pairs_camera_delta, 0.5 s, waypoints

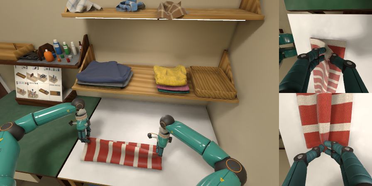R 114 340 816, -9 84 53, 14 -52 85, 0, tips 0 -10 145, 12 4 146, -12 3 146. L -319 282 861, 7 94 34, 14 -35 93, 0, tips 0 9 146, 12 -6 147, -12 -6 148. Base. Camera 1601, -1 -80 -60

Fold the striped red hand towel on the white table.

R: position x=+1 y=+7 z=+29 rotation rx=-3.0 ry=-0.2 rz=+0.3 thumb thumb_x=+0 thumb_y=+27 thumb_z=-16 index index_x=+0 index_y=-20 index_z=-11 middle middle_x=+0 middle_y=-20 middle_z=-11 | L: position x=+2 y=+14 z=+39 rotation rx=-4.9 ry=-0.7 rz=+0.6 thumb thumb_x=+0 thumb_y=-31 thumb_z=-19 index index_x=+0 index_y=+24 index_z=-13 middle middle_x=+0 middle_y=+25 middle_z=-14
